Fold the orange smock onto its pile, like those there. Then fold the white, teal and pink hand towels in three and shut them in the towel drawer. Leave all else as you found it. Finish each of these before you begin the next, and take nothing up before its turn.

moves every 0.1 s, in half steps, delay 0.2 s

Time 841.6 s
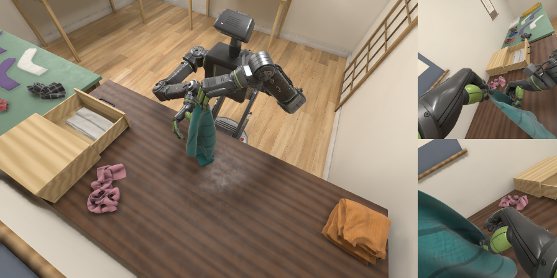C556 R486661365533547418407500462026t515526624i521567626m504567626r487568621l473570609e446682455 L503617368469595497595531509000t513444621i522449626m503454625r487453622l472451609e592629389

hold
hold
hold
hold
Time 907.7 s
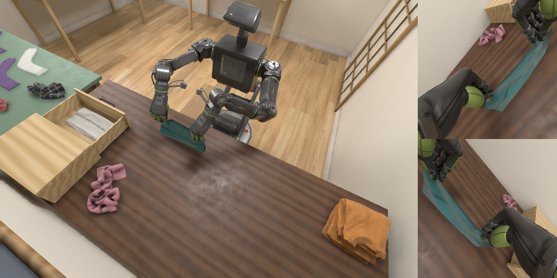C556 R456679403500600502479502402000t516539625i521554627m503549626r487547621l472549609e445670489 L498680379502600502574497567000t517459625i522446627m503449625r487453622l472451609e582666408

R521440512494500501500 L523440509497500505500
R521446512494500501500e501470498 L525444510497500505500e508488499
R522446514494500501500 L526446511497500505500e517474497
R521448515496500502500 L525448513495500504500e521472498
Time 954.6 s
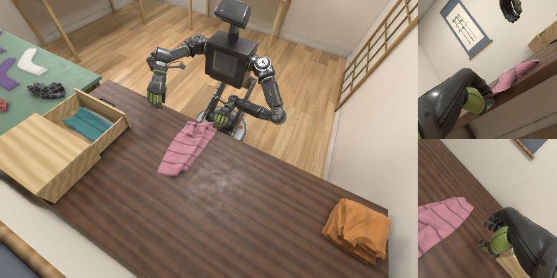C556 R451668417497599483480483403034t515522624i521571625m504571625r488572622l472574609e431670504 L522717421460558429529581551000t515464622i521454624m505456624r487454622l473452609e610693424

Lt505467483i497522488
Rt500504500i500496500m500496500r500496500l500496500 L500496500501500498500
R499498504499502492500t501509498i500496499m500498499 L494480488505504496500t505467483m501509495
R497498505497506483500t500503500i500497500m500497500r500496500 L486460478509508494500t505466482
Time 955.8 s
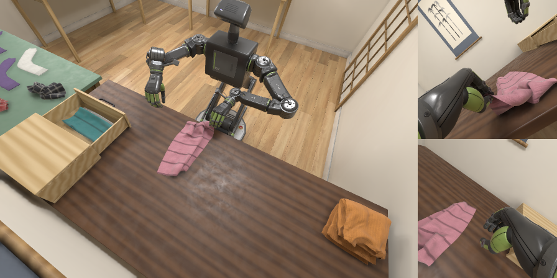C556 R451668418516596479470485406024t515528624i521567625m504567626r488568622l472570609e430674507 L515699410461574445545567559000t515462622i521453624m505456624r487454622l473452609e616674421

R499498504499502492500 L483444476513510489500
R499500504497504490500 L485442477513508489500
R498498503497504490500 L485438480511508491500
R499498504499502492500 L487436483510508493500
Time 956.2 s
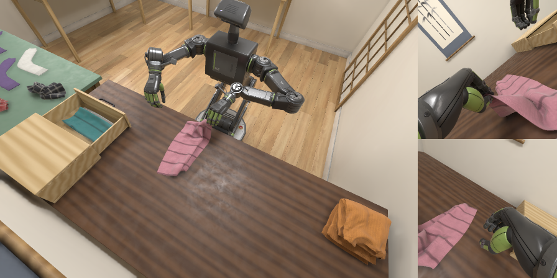C556 R451668418523594477466486407026t515526624i521567625m504567626r488568622l472570609e429676508 L511686404463582457555557562000t515461622i521453624m505456624r487454622l473452609e617661421

R500498503499502492500 L489436485507508493500e495454504
R500498503499504492500 L490434486507508493500
R500498503499504492500 L490432486507508493500
R499498504499502492500 L490432486509508491500
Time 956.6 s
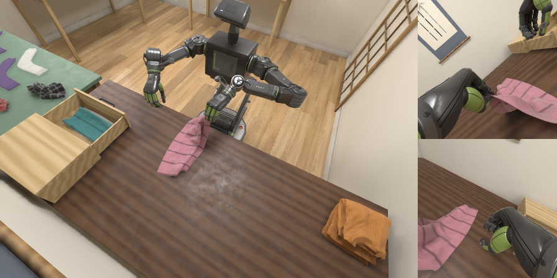C556 R451668419528593476464487408026t515526624i521567625m504567626r488568622l472570609e429677508 L508674400465586463561550562000t515461622i521453624m504456624r487454622l473452609e616654421

R499498504497502493500 L490434486507506490500
R499498504497502493500 L490434486506506492500
R500498503499502492500 L489432487507508493500
R499498502499502492500 L491434489507508493500
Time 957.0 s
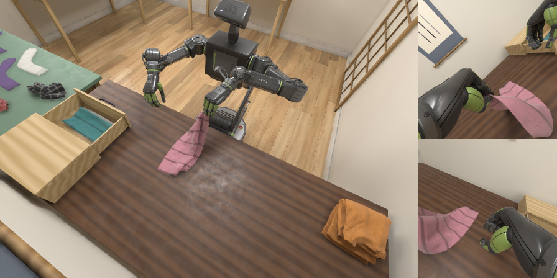C556 R451668419533591474461488409026t515526624i521567625m504567626r488568622l472570609e429679509 L506660397469591471567542561000t514461622i521453624m504456624r487454622l473452609e613645422

R499498502499502492500 L494432491505506493500e474464506
R499498504499504492500 L496434492503504495500e475464507
R499498504499504492500 L498434496503504495500e475468507
R499498504497502493500 L498436499503504495500e473470507
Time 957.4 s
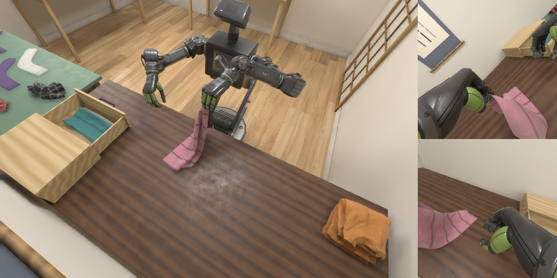C556 R450668419539588472458490410026t515526624i521567625m504567626r488568622l472570609e428680510 L504644394473593477572536559000t514461622i521453624m504456624r487454622l473452609e606636423

R499500504497502493500 L497436498502504497500e471470509
R499498504499502492500 L498436496502504497500
R500498503499502492500 L500436497503506495500
R500498503499504492500 L498434499503506495500
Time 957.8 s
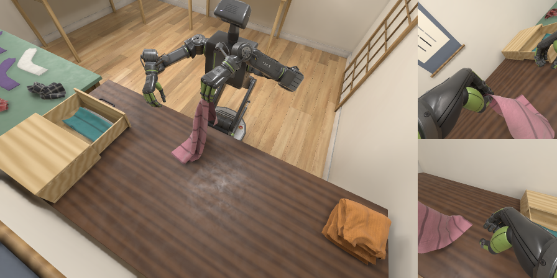C556 R450668420543585470456491410026t515526624i521567625m504567626r488568622l472570609e428682511 L504631393475595480575532558000t514461622i521453624m504456624r487454622l473452609e601630425

R500500503499504492500 L497436498501504496500
R499498504497502493500 L498440499501504496500
R500498503 L500462500
R502498501501500498500
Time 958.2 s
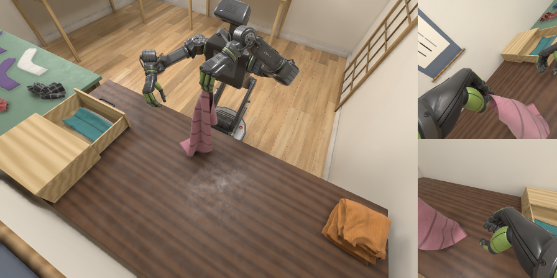C556 R450668420548582468454492412026t515526624i521567625m504567626r488568622l472570609e428684512 L503617393478596483579528555000t514461622i521453624m504456624r487454622l473452609e592623428

hold
R503498500500500500500
R502498501
hold
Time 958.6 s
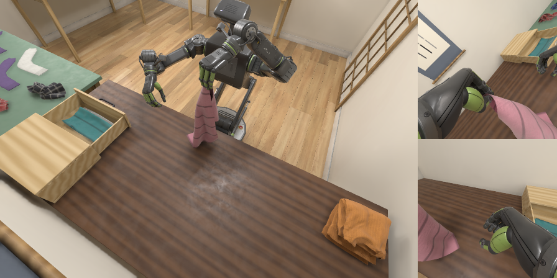C556 R450668420548582468454493412026t515526624i521567625m504567626r488568622l472570609e428684512 L503616393478596483579527555000t514461622i521453624m504456624r487454622l473452609e591622429

hold
hold
hold
hold
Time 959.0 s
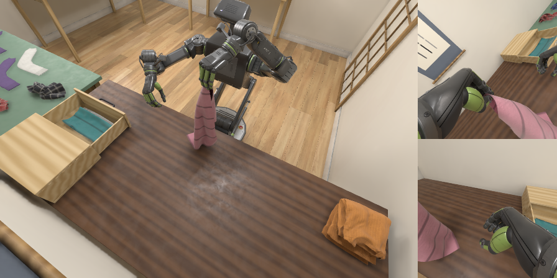C556 R450668420548582468454493412026t515526624i521567625m504567626r488568622l472570609e428684512 L503616393478596483579528555000t514461622i521453625m504456624r487454622l473452609e591622429

hold
hold
hold
hold
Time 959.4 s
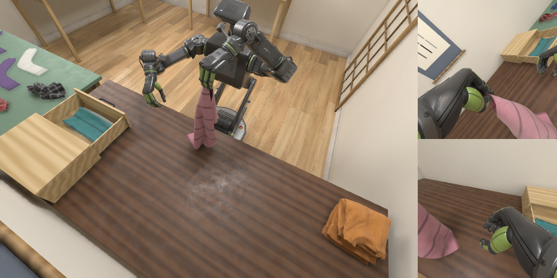C556 R450668420548582468454493412026t515526624i521567625m504567626r488568622l472570609e428684512 L503616393478596483579528555000t514461622i521453625m504456624r487454622l473452609e591622429

hold
hold
hold
hold
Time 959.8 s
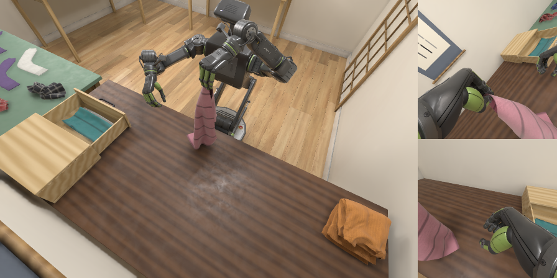C556 R450668420548582468454493412026t515526624i521567625m504567626r488568622l472570609e428684512 L503616393478596483579528555000t514461622i521453625m504456624r487454622l473452609e591622429

hold
hold
hold
hold
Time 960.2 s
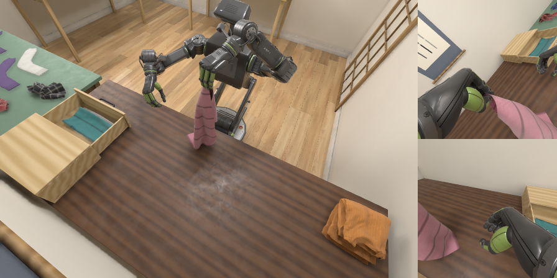C556 R450668420548582468454493412026t515526624i521567625m504567626r488568622l472570609e428684512 L503616393478596483579528555000t514461622i521453625m504456624r487454622l473452609e591622429

hold
hold
hold
hold
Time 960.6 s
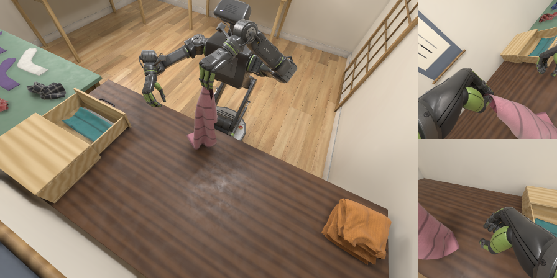C556 R450668420548582468454493412026t515526624i521567625m504567626r488568622l472570609e428684512 L503616393478596483579528555000t514461622i521453625m504456624r487454622l473452609e591622429

hold
hold
hold
hold
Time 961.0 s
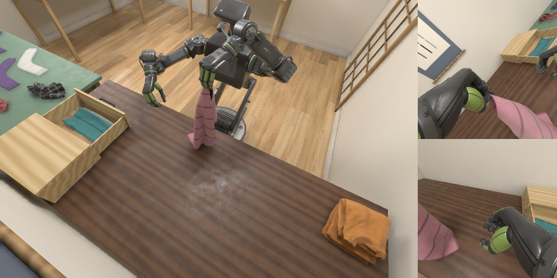C556 R450668420548582468454493412026t515526624i521567625m504567626r488568622l472570609e428684512 L503616393478596483579528555000t514461622i521453625m504456624r487454622l473452609e591622429

hold
hold
hold
R500496503 L502496501
R500488503e499488502 L502488501e500486503
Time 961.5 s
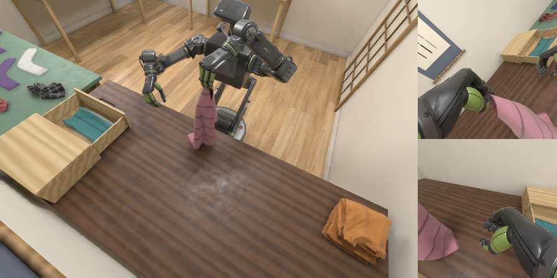C556 R450668420548582468454493412026t515526624i521567625m504567626r488568622l472570609e428684512 L503616393478596483579528555000t514461622i521453625m504456624r487454622l473452609e591622429

R502472501e499472502 L500472503e502470501
R502456501e500458500 L502456504e498458499
R502446501e501452496 L503448502e494454501
R502446501e501452496 L502446501e493454503
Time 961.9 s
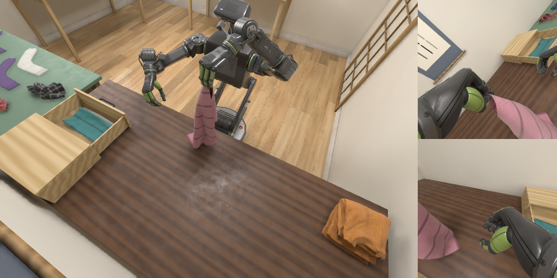C556 R450664420548582468454493412026t515526624i521567625m504567626r488568622l472570609e428678512 L503612393478596483579528555000t514461622i521453625m504456624r487454622l473452609e591617429

R503450502e501456498 L502450501e494456501
R500456503e500458500 L502456501e498458499
R500468503e500466503 L503470502e505464496
Re500482503 L503486502e506482495
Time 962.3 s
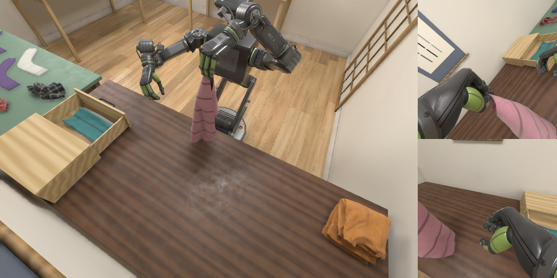C556 R450655420548582468454493412026t515526624i521567625m504567626r488568622l472570609e428670512 L503602393478596483579528555000t514461622i521453625m504456624r487454622l473452609e591609429

L502496501
hold
R502496501
hold
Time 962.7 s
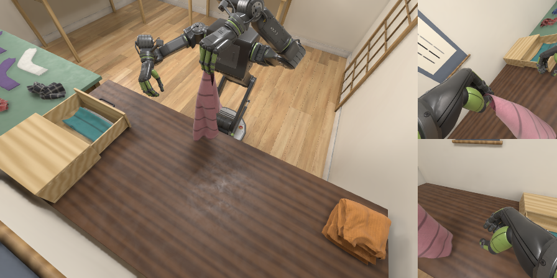C556 R450651420548582468454493412026t515526624i521567625m504567626r488568622l472570609e428666513 L503599392478596483579527555000t514461622i521453625m504456624r487454622l473452609e592605429

L502496504
hold
hold
hold
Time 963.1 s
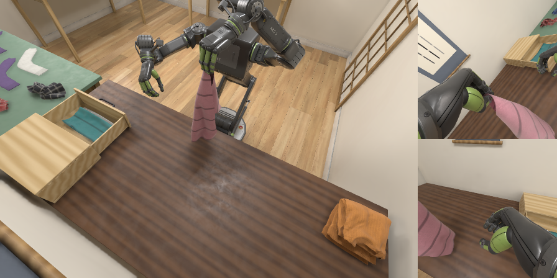C556 R450651420548582468454493412026t515526624i521567625m504567626r488568622l472570609e428666512 L503598393478596483579528555000t514461622i521453625m504456624r487454622l473452609e592605429

hold
hold
hold
R511508515498508496500 L497498505502498501500
